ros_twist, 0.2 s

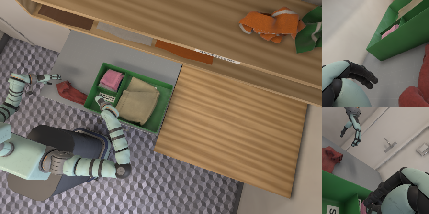R 457 -245 973, 17 26 -95, 52 79 31, 0, tips 10 36 102, 18 41 105, 3 42 105. L 484 118 906, 17 -14 -97, -68 70 -22, 62, tips 13 -2 104, 17 -76 105, 3 -76 105. Base. Camera 322 -680 2073, 19 7 -98, 34 -94 0

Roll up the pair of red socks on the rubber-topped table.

right_twist: {linear: {x: 0.000, y: 0.000, z: 0.000}, angular: {x: 0.00, y: 0.00, z: 0.00}}
right_gripper: {position: 0.000}
right_thumb: {thumb_x: 0.000, thumb_y: 0.000, thumb_z: 0.000}
right_index: {index_x: 0.000, index_y: 0.000, index_z: 0.000}
right_middle: {middle_x: 0.000, middle_y: 0.000, middle_z: 0.000}
left_twist: {linear: {x: 0.011, y: 0.012, z: -0.004}, angular: {x: 0.13, y: -0.16, z: -0.67}}
left_gripper: {position: 0.062}
left_thumb: {thumb_x: 0.000, thumb_y: 0.000, thumb_z: 0.000}
left_index: {index_x: 0.000, index_y: 0.000, index_z: 0.000}
left_middle: {middle_x: 0.000, middle_y: 0.000, middle_z: 0.000}
cmd_vel: {linear: {x: 0.000, y: 0.000}, angular: {z: 0.00}}
